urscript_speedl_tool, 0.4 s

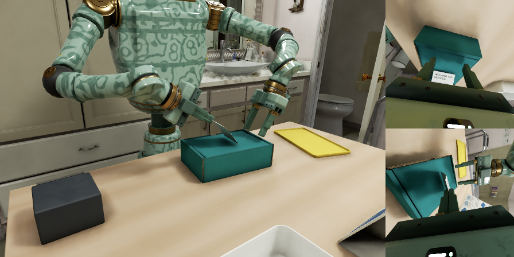R 45 213 703, 77 53 36, 48 -85 23, 0. L 196 267 766, -41 89 -18, 42 1 -91, 65. Base. Camera 372, 0 33 94, 100 0 0

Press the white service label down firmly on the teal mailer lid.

speedl(in_tool([0.002, -0.022, 0.078, 0.00, 0.00, 0.00]), a=5) # right
rq_move(255) # right
speedl(in_tool([-0.105, -0.014, 0.013, -0.01, 0.49, -0.02]), a=5) # left
rq_move(154) # left
set_base([0.000, 0.000, 0.000])
